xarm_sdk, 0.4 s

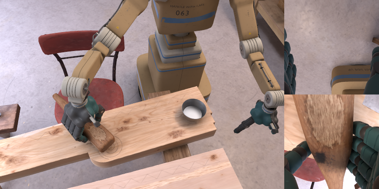R 647 -605 726, 0 0 -100, 50 -87 0, 68, tips 0 -50 180, 43 44 184, 14 44 184, -14 44 184, -43 44 184. L 680 242 483, 0 0 -100, 0 -100 0, 156, tips 0 97 180, 43 -93 183, 14 -93 183, -14 -93 183, -43 -93 183. Camera 1226 -488 1699, -58 12 -81, 19 98 1
right.set_servo_cartesian([646.9, -605.3, 726.1, -179.9, 0.1, 29.7])
right.set_gripper_position(372)
right.move_thumb(0.0, -49.8, 180.1)
right.move_index(42.7, 44.4, 183.8)
right.move_middle(14.2, 44.5, 183.9)
right.move_ring(-14.2, 44.5, 183.9)
right.move_little(-42.7, 44.4, 183.8)
left.set_servo_cartesian([679.7, 241.8, 483.1, -179.8, 0.2, 0.0])
left.set_gripper_position(850)
left.move_thumb(0.0, 96.6, 180.2)
left.move_index(42.7, -93.4, 183.4)
left.move_middle(14.2, -93.4, 183.4)
left.move_ring(-14.2, -93.4, 183.4)
left.move_little(-42.7, -93.4, 183.4)

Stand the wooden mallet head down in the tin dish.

right.set_servo_cartesian([660.6, -576.1, 752.6, -176.1, -0.2, 13.3])
right.set_gripper_position(291)
right.move_thumb(0.0, -29.0, 177.0)
right.move_index(42.7, 34.9, 182.6)
right.move_middle(14.2, 34.0, 182.6)
right.move_ring(-14.2, 34.0, 182.6)
right.move_little(-42.7, 34.9, 182.6)
left.set_servo_cartesian([679.7, 241.7, 482.7, -179.9, 0.2, 0.0])
